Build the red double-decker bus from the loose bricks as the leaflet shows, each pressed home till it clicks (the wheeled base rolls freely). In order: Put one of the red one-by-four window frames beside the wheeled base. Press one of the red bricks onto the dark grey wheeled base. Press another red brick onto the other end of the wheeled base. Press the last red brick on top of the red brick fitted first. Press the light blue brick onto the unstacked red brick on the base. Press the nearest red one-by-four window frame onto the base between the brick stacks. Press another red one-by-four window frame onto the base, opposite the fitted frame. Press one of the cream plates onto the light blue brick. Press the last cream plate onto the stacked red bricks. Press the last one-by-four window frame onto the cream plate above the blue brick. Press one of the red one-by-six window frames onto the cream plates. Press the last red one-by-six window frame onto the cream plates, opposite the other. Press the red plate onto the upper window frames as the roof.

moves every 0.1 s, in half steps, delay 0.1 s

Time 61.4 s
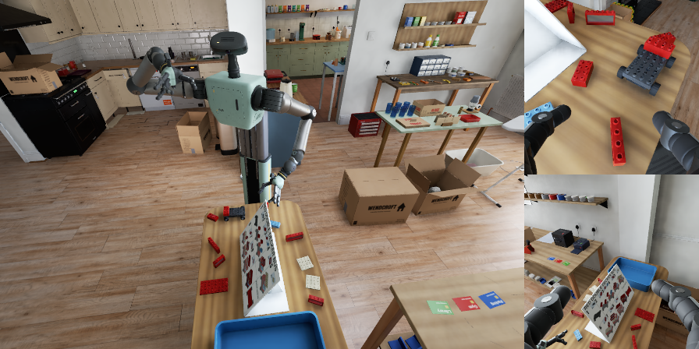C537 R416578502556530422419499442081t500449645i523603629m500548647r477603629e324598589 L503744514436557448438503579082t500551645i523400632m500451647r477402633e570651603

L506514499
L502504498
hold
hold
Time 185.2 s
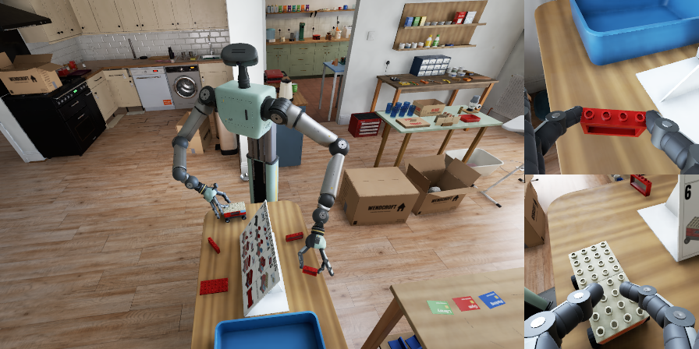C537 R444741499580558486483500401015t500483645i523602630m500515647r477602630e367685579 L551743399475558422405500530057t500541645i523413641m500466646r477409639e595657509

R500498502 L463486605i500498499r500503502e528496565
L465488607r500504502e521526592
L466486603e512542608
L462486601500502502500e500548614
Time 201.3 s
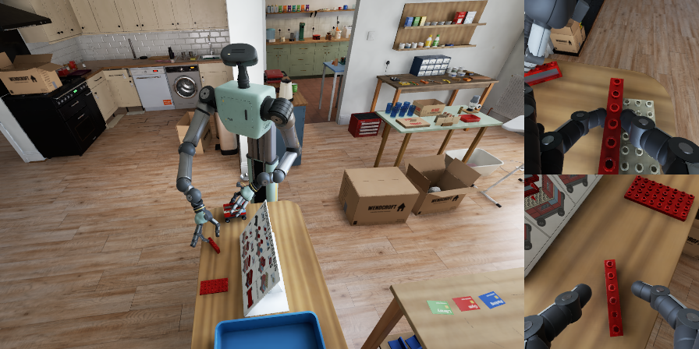C537 R430749446537577448421495438039t500471645i523602630m500527647r477602630e384684556 L453740495422559478475503597009t500516644i523416643m500489645r477423645e547700575

L500498502
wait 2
L498500502502500500500
L495502503504500501500
L495504503504500501500
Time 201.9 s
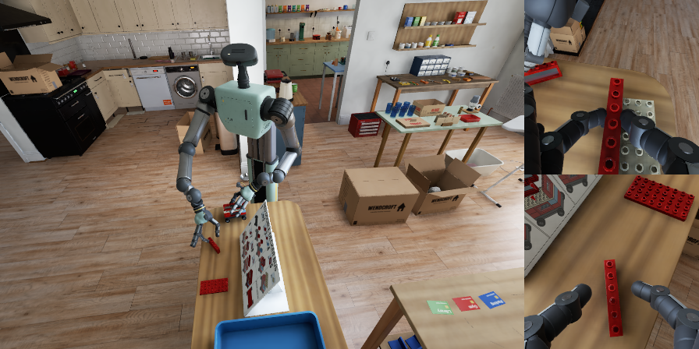C537 R430749445537577448421495438039t500471645i523602630m500527647r477602630e384684556 L453740495422559478475502597009t500516644i523416643m500489645r477423645e547700575

L498506502
hold
L502502502
L502504502
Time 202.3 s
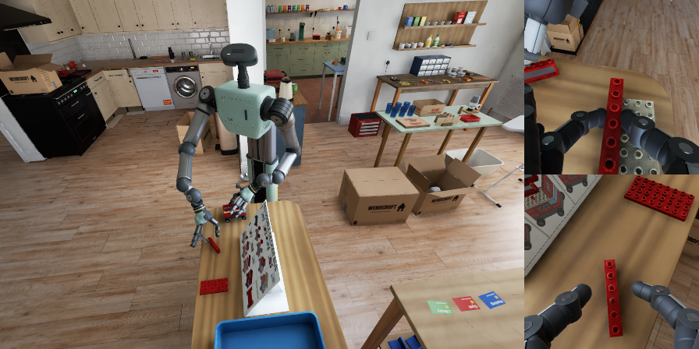C537 R430749445537577448421495438039t500471645i523602630m500527647r477602630e384684556 L452741495422559479475500597009t500516644i523416643m500489645r477423645e547701574

L502506502
hold
L502502502
hold
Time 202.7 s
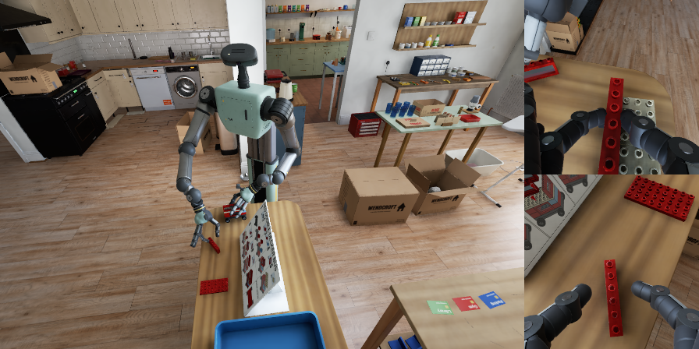C537 R430749446537577448421495438039t500471645i523602630m500527647r477602630e384684556 L453742495422559479475500597009t500516644i523416643m500489645r477423645e547700575

hold
hold
Lt500482492i500496498m500528485
L500500502t500494498i500499499m500510496
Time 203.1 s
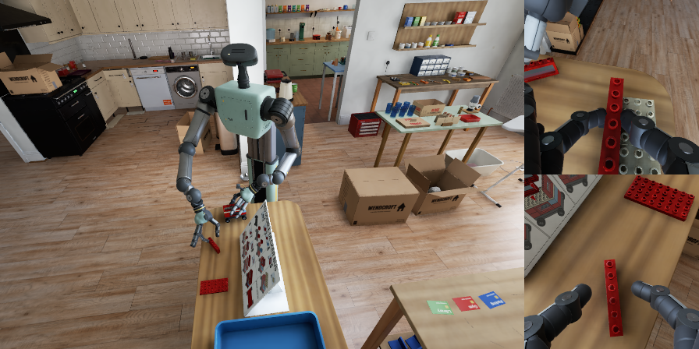C537 R430749446537577448421495438039t500471645i523602630m500527647r477602630e384684556 L453742495422559479475500597009t500516644i523416643m500489645r477423645e547700575

Lt500501500i500501500m500500501
Li500501501m500499500
Lt500501500i500503502
Lm500500499
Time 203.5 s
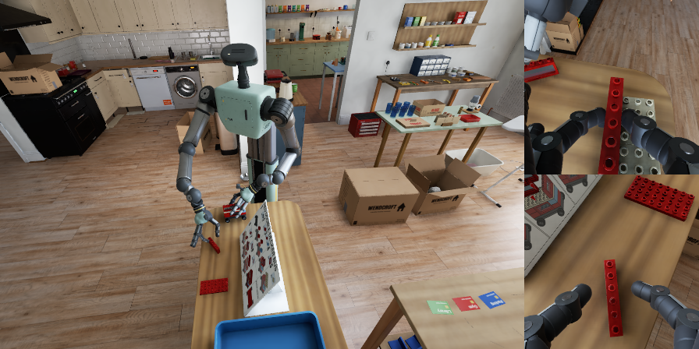C537 R430749445537577448421495438039t500471645i523602630m500527647r477602630e384684556 L453742495422559479475500597013t500518644i523416643m500488646r477423645e547700575

Lt500503500i500497499m500496499r500495498
Lt500508500i500490494m500491500r500489494
Lt500510500i500486490m500489500r500486492
Lt500506501i500490493m500493501r500486492
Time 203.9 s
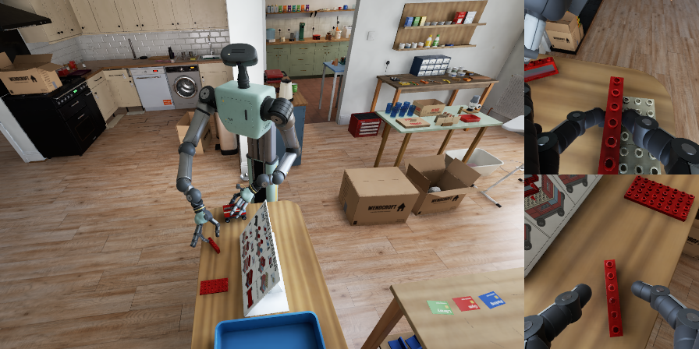C537 R430749445537577448421495438039t500471645i523602630m500527647r477602630e384684556 L453742495422559479475500597019t500520644i523415642m500484646r477419644e547700575

Lt500502501i500487490r500487492
L500496502t500498501r500489492
L500494502i500493494r500493494
L500492502i500496496
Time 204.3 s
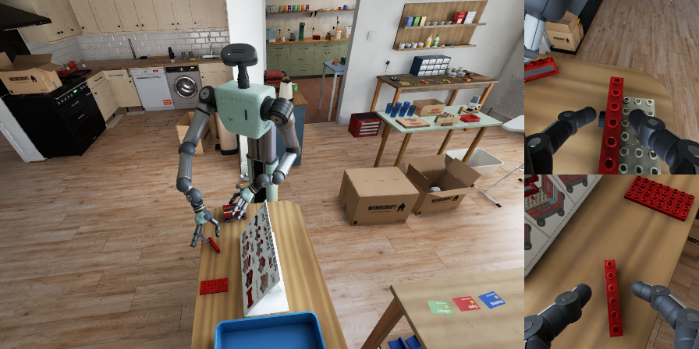C537 R430749445537577448421495438039t500471645i523602630m500527647r477602630e384684556 L453742495422559479475500597032t500526645i523402633m500477646r477402634e547700575

L500490502r500497497
L502482502i500497498r500497497
L502474498
L504480480502506500500r500496496
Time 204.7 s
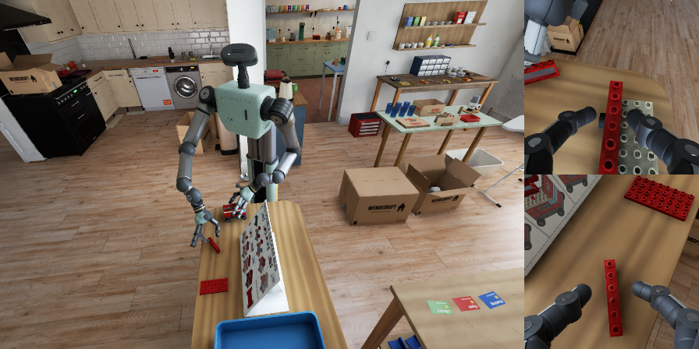C537 R430749445537577448421495438039t500471645i523602630m500527647r477602630e384684556 L453740495422559479474500597030t500524645i523398630m500477646r477400632e547700574

L507492465504512501500
L508504471r500497498
L504510489
L502510502r500497497
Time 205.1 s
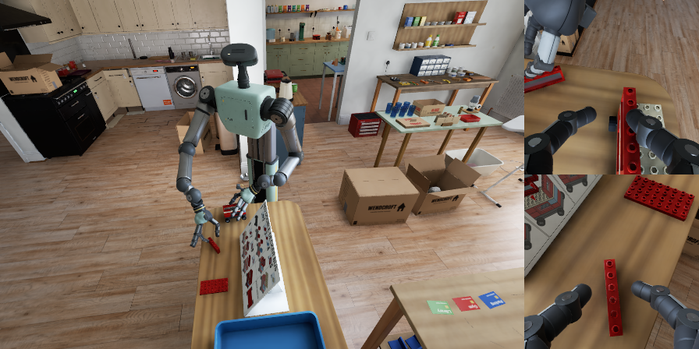C537 R430749445537577448421495438039t500471645i523602630m500527647r477602630e384684556 L454738489421559484480499598030t500524645i523397629m500477646r477400631e550703563

L501512506500500498500t500501500
L501518504r500499499
L502522502
L504522503t500503501
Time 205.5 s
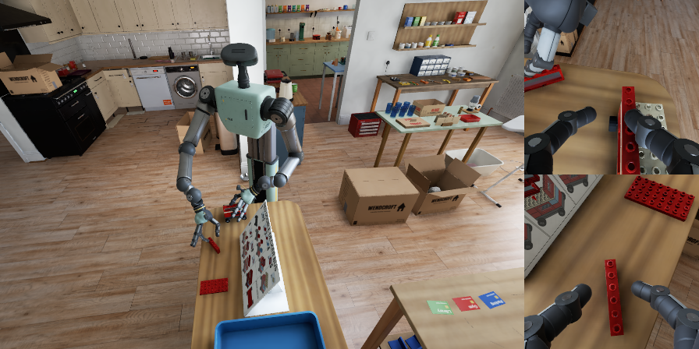C537 R430749446537577447421495438039t500471645i523602630m500527647r477602630e384684556 L454739489420558485480498598028t500522644i523397629m500477646r477397629e550703563

L506526503
L504526501t500502501
L504524501
L504518501
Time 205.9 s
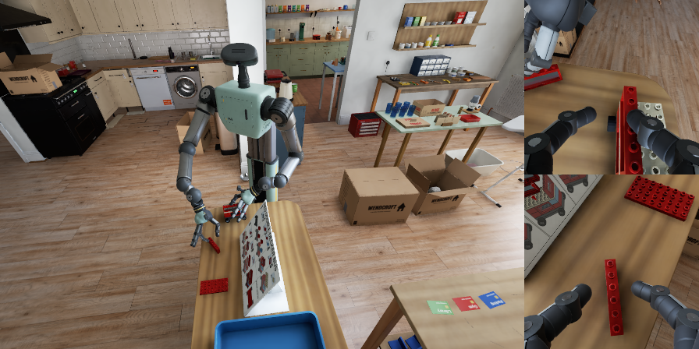C537 R430749446537577447421495438039t500471645i523602630m500527647r477602630e384684556 L454739490419557485480497598030t500525644i523397629m500477646r477397629e550703563

L502510500
L502502500
L502494500
L500494502t500499501
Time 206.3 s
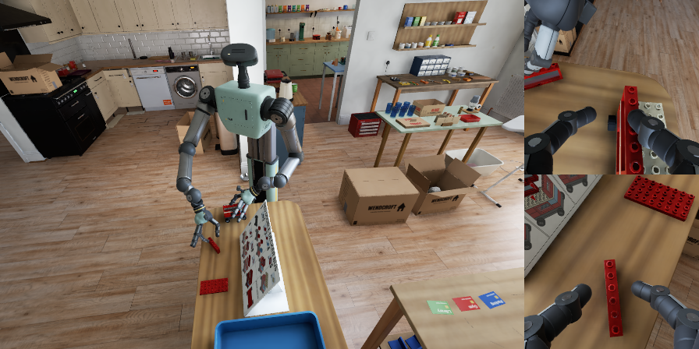C537 R430749445537577448421495438039t500471645i523602630m500527647r477602630e384684556 L454739489420558485480497598032t500526645i523397629m500477646r477397629e550703562

hold
hold
Lt500498500
Lt500498500
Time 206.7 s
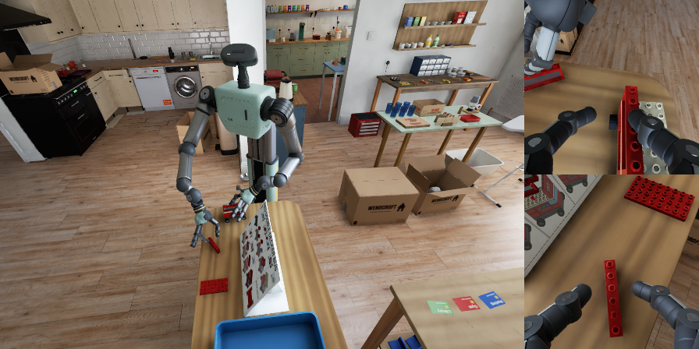C537 R430749445537577448421495438039t500471645i523602630m500527647r477602630e384684556 L454738489421559485480498598032t500526646i523397629m500477646r477397629e550703562

R500502502 Lt500498499
R500518502498500500500 Lt500497499
R500534502
R500536502
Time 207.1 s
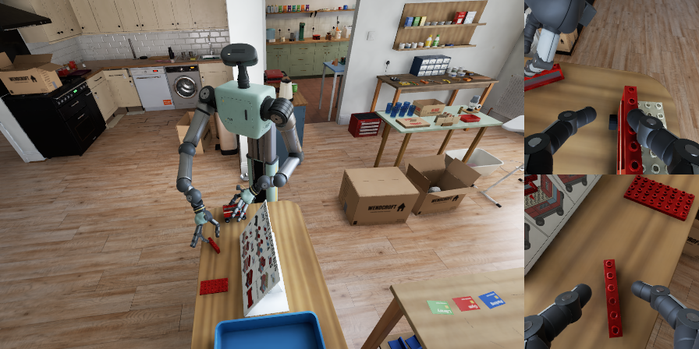C537 R430751445537577447421495438039t500471645i523602630m500527647r477602630e385685556 L454738489421559485480498598030t500525645i523397629m500477646r477397629e550703563

R500530500
R500524502
R500514502
R501506504
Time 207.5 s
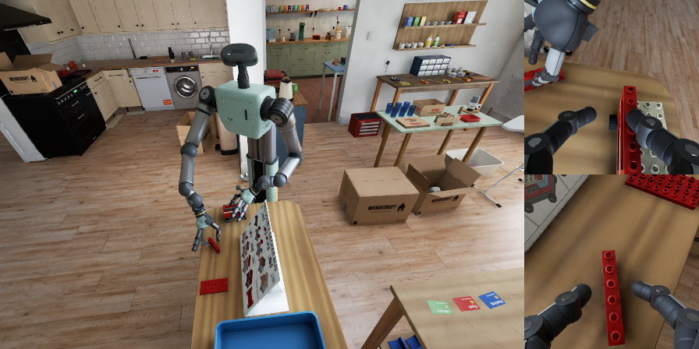C537 R429758445537576447421495438039t500471645i523602630m500527647r477602630e387686555 L454738489421559485480498598030t500524645i523397629m500477646r477397629e550703563

hold
hold
Lt500499499
Rt500501500m500498500 L500494500
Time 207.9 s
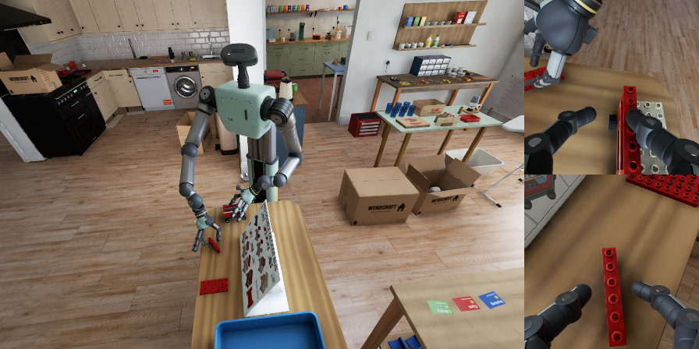C537 R430759445537576447421495438039t500471645i523602630m500527647r477602630e388686556 L454738489421559485480498598030t500524645i523397629m500477646r477397629e550703563

R500500500t500505500m500495500 L502474498e498502489
L502454490
R500500502m500495500 L502456456501494494500t500501500
Rt500505500m500495500 L504468417502488488500
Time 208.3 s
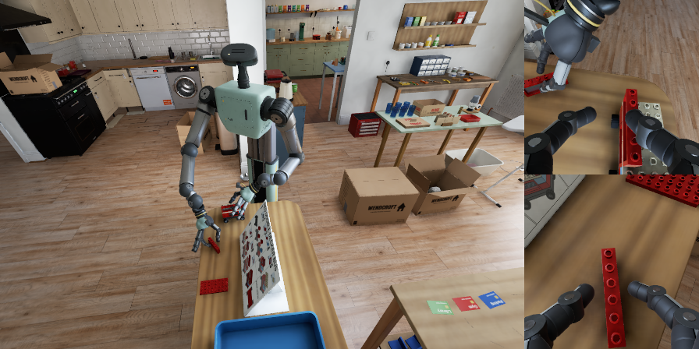C537 R430759445537576447421495438032t500474645i523602630m500523647r477602630e388686555 L454732487421560484479498598029t500523644i523397629m500477646r477397629e550703560

Rt500505500m500495500 L501482398503484484500
Rm500495500 L494490395506482481500e484502375
Rt500505500m500495500 L490494394508478479500e483490364
Rt500504500m500495500 L486494395508476477500e480478362
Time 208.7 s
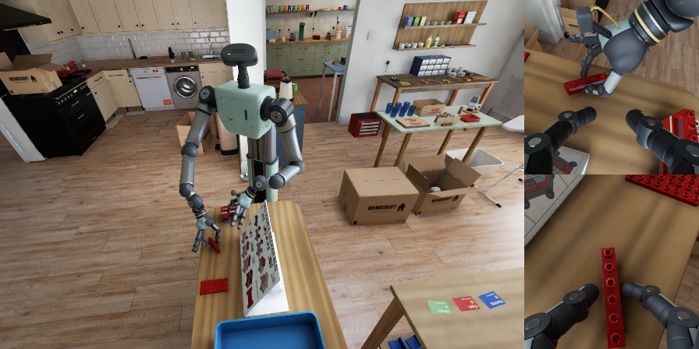C537 R429759445537576447421495438022t500479645i523602630m500518647r477602630e388686555 L454729464432570477467498594029t500524644i523397629m500477646r477397629e548705537

Rt500504500m500495500 L483496397508474477500e467468363
Rt500504500m500495500 L481498397511472476500e447462372
Rt500504500m500495500 L479500396513472476500e439450372
Rt500501500m500498499 L478500394513472476500e427444382
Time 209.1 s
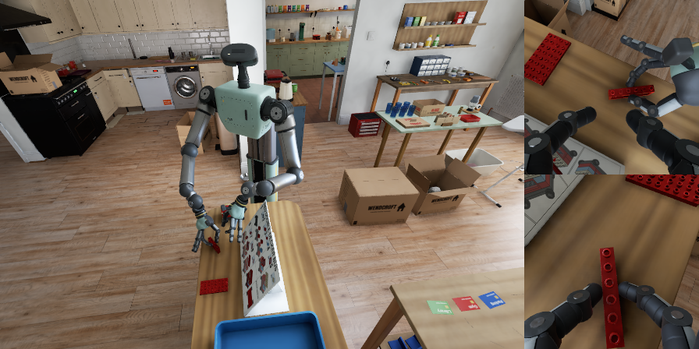C537 R430759445537576447421495438013t500483645i523602630m500514647r477602630e388686556 L450730441450582472449498586030t500524644i523397629m500477646r477397629e541699508

Rt500510496i500499501m500484492r500499501 L480502394514474478500e411444403
R500494502t500519491i500496503m500470483r500496503 L475502395514474480500e399440421
R499472504t500526486i500493506m500463475r500493506 L473504395514474482500e395434433
R501448504500498498500t500525487i500493506m500464477r500493506 L473508399513476484500e399432444
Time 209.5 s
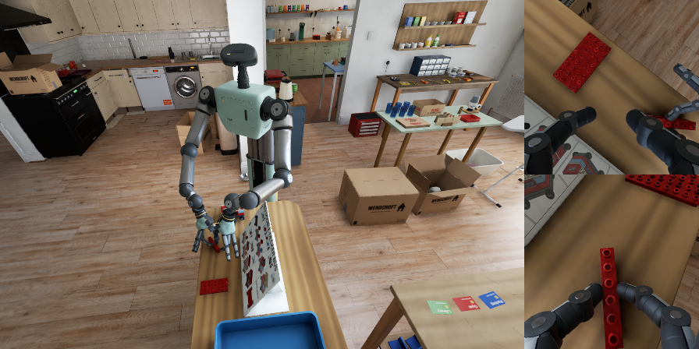C537 R430759445537577447421495438009t500484644i523599632m500511646r477599632e388686556 L446731417470592474433499574030t500524644i523397629m500477646r477397629e523686486

R500428508500492500500i500494505r500494505e473480493 L473512407513480486500e409430454
R502418511500484500500i500494505r500494505e470470486 L475516418511484488500e422424460
R505410517500476500500e469466482 L478522433508488491500e433422465
R508406530500470500500e469464482 L485530450505490495500
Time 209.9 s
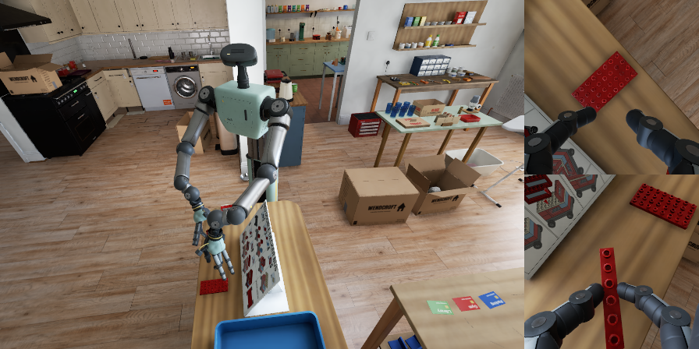C537 R430743447541576450426495432009t500485644i523592638m500511646r477592638e382683556 L441735397483597481423499564030t500524644i523397629m500477646r477397629e504671476

R512410545500466500500i500497502r500497502e468464488 L493528472
R515422560500464500500 L498512491
R518440573502462500500 L502502502
R522456578502460498500
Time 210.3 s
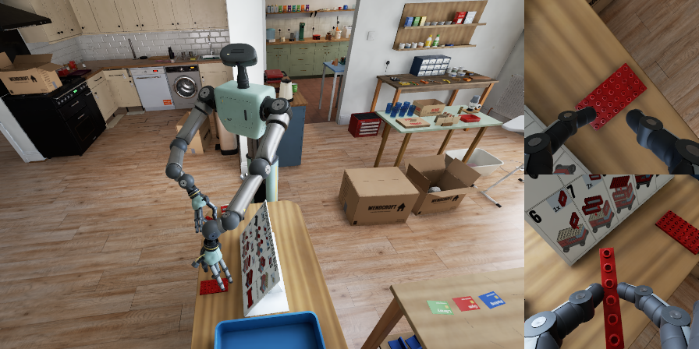C537 R433725457551577462446494416009t500485644i523589640m500511646r477589640e375676555 L439740392485597482421499562030t500524644i523397629m500477646r477397629e496659471

R521468579500460498500e465470503
R525480582500462500500e454458505
R522492586502462500500e458458506
R524498588502462498500e466466506
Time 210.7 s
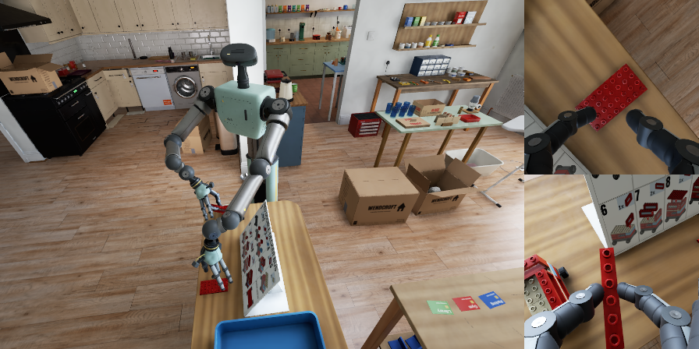C537 R438720475560577478471495404009t500485644i523589640m500511646r477589640e367671557 L439740391485597482421500562030t500524644i523397629m500477646r477397629e496660471

R525506590500462498500e470470506
R527516593500462500500e478478508
R525530590500464500500e485482505
R524550584500466500500e495498503
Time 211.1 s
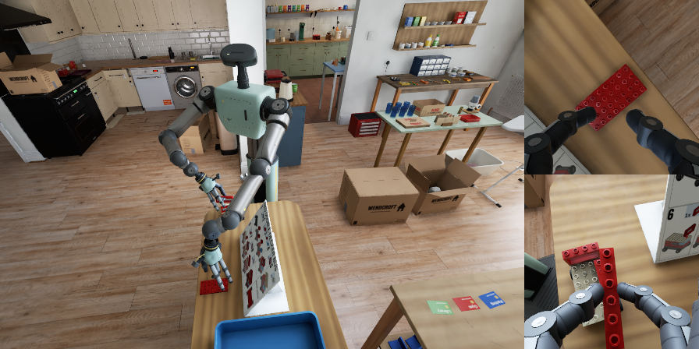C537 R443722495563577496499495400009t500485644i523589640m500511646r477589640e360665560 L439740392485597482421500562030t500524644i523397629m500477646r477397629e496660471

R516558562502474500500e506512501
R511556537502484500500
R505542515500492500500
R501526506500496500500
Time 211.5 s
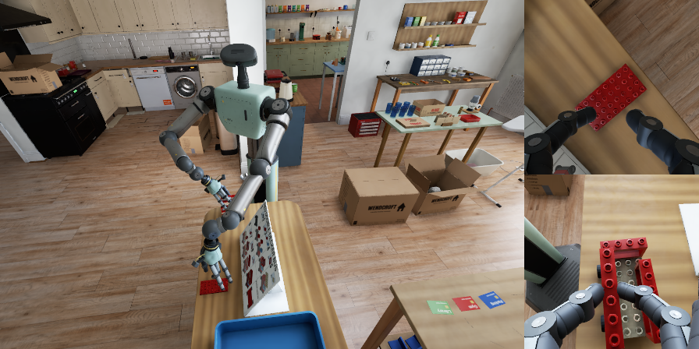C537 R446734506563577507515496401009t500485644i523589640m500511646r477589640e360666561 L439740392485597482421500562030t500524644i523397629m500477646r477397629e496660471

R500512502
hold
hold
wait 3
L505496507
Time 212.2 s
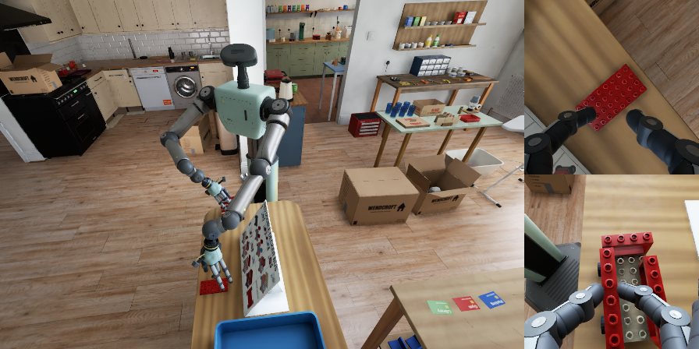C537 R446737506563577508517496401009t500485644i523589640m500511646r477589640e361668561 L439740392485597482421500562030t500524644i523397629m500477646r477397629e496660471

hold
L503496507
hold
hold
R492504498
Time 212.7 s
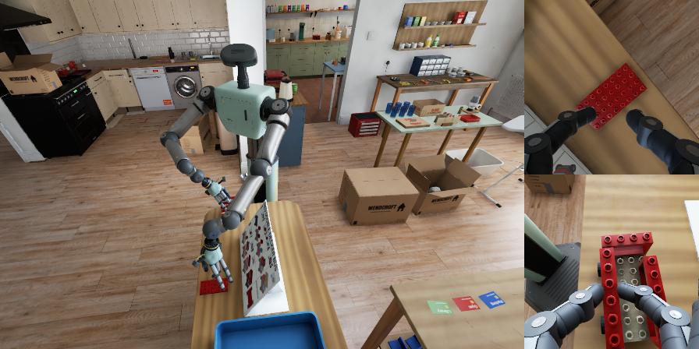C537 R446737506563577507517496401009t500485644i523589640m500511646r477589640e361667561 L439740392485597482421500562030t500524644i523397629m500477646r477397629e497661472

R487508495
R490508498500500498500
R496506501
R500506502
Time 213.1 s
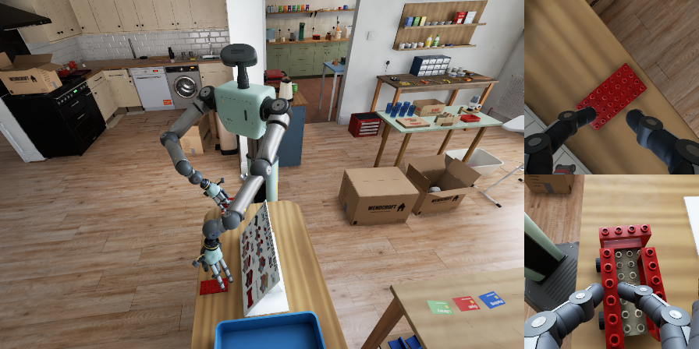C537 R444739505564576508516496401009t500485644i523589640m500511646r477589640e361667561 L439740392485597482421500562030t500524644i523397629m500477646r477397629e496661472

R502504502
R502504502
R500504502
R499504504
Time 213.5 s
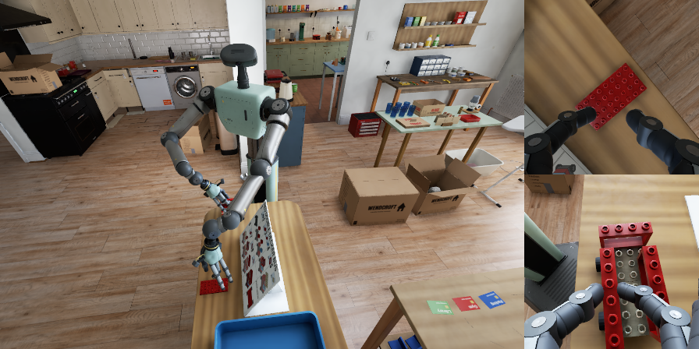C537 R444740505564576508516496401009t500485644i523589640m500511646r477589640e361668561 L439740392485597482421500562030t500524644i523397629m500477646r477397629e496661472

hold
hold
R502502502
Rt500519491i500499501m500472485r500499501
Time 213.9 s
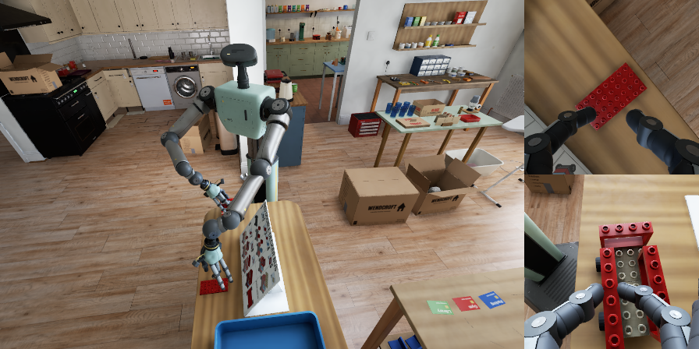C537 R444740505564576508516496401009t500485644i523589640m500511645r477589640e361668561 L439740392485597482421500562030t500524644i523397629m500477646r477397629e496661472

Rt500507497i500499500m500490496r500499500
R500500502t500499500i500500499m500500501r500500499
R500498502m500501500
R500496502t500499500i500504498r500504498
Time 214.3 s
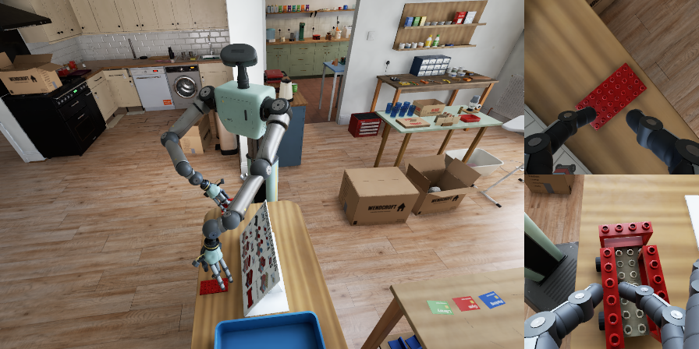C537 R444740505564576508516496401012t500483644i523585643m500513646r477585643e361668561 L439740392485597482421500562030t500524644i523397629m500477646r477397629e496661472

R502494502t500499500m500500499
R502490502t500497500i500504497m500502499r500504497
R502478502t500493500i500506496m500508500r500506496
R499468506502500500500t500492500i500508494m500509500r500508494
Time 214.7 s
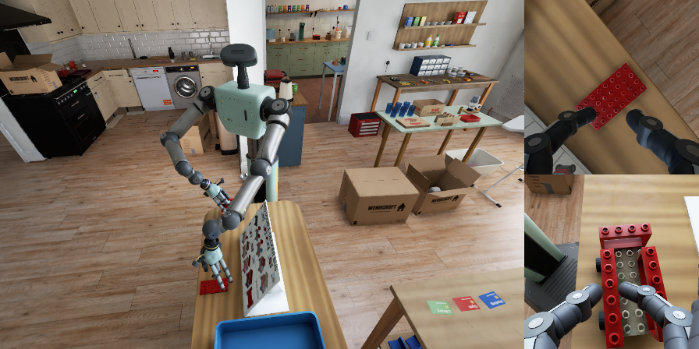C537 R444738505564576508516496401015t500481644i523588640m500515646r477588640e361668561 L439740392485597482421500562030t500524644i523397629m500477646r477397629e496661472

R493476525506496503500t500495501i500510493m500507501r500510493
R488490540507492503500i500509493r500509493
R492504531i500508493r500508493
R498510512
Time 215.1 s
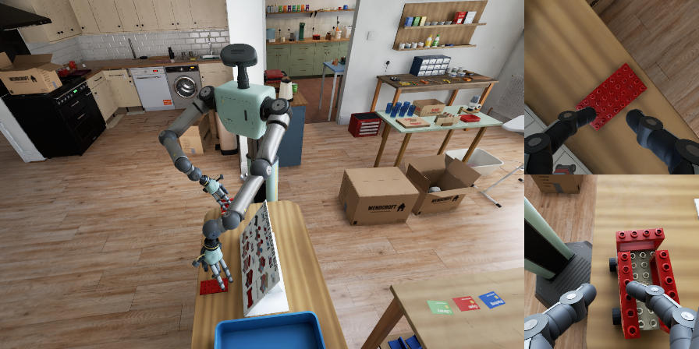C537 R442734510562577513520500402029t500475645i523598634m500522647r477598634e359666562 L439740392485597482421500562030t500524644i523397629m500477646r477397629e496661472

R499512504i500504497r500504497
R500512502
R499514504
R499516506
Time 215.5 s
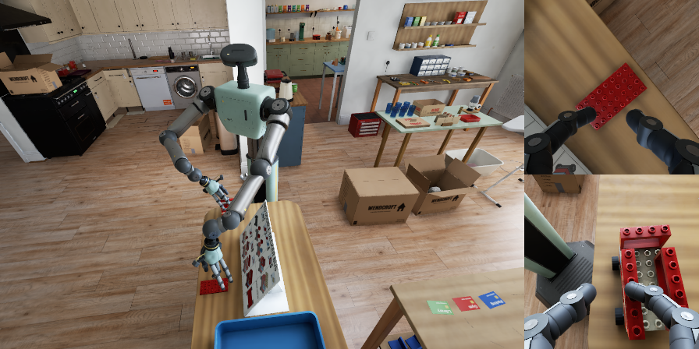C537 R442736511563577513520500402027t500475645i523602630m500520645r477602630e359666562 L440740392485597482421500562030t500524644i523397629m500477646r477397629e496661472

R499520506i500501499m500505502r500501499
R499520504i500502498m500508503r500502498
R499518504m500510504
Rm500512505
